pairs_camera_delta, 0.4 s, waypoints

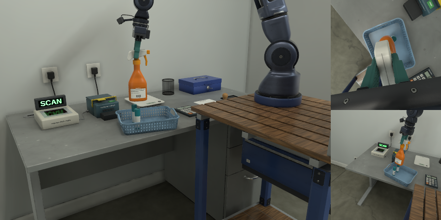R -127 -237 1246, -16 95 26, -18 -28 94, 24. Camera 464, -1 -96 -29

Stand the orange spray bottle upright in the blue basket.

position x=+77 y=+12 z=+25 rotation rx=+0.2 ry=+0.1 rz=-0.2 grip=-23
